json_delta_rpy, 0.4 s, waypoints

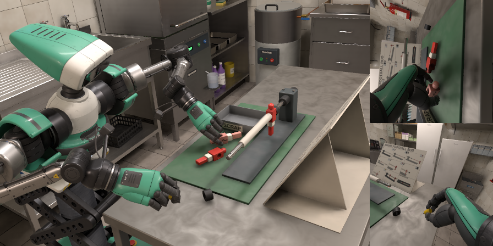R 613 -254 114, 24 50 -83, 96 1 28, 7, tips 15 35 124, 24 57 125, 6 57 125, -10 43 56, -22 42 51. L 552 148 28, 44 38 -82, -68 74 -2, 24, tips 15 -19 124, 15 -74 126, 7 -44 74, -10 -40 66, -21 -39 59. Base. Camera 1001 -807 647, -45 76 -46, 88 46 -10

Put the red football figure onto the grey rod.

{"right": {"position": {"x": 0.1, "y": 0.2, "z": 0.0}, "grip": 0.00, "thumb": {"thumb_x": 0.6, "thumb_y": 13.3, "thumb_z": -4.2}, "index": {"index_x": -1.2, "index_y": -6.6, "index_z": -1.9}, "middle": {"middle_x": -1.2, "middle_y": -6.9, "middle_z": -3.1}, "ring": {"ring_x": -0.2, "ring_y": 0.3, "ring_z": -0.2}, "little": {"little_x": 0.4, "little_y": 0.0, "little_z": 0.0}}, "left": {"position": {"x": 1.1, "y": -8.1, "z": 36.5}, "rotation": {"roll": -1.8, "pitch": 1.8, "yaw": 1.5}, "grip": 0.26, "thumb": {"thumb_x": 0.0, "thumb_y": 1.0, "thumb_z": 0.0}, "index": {"index_x": 0.0, "index_y": -1.0, "index_z": 0.0}, "middle": {"middle_x": 0.0, "middle_y": 0.0, "middle_z": 0.2}, "ring": {"ring_x": 0.0, "ring_y": 0.0, "ring_z": 0.7}, "little": {"little_x": 0.4, "little_y": -0.1, "little_z": 0.4}}, "base": {"forward": 0.1, "left": 0.0, "turn_left": 0.0}}
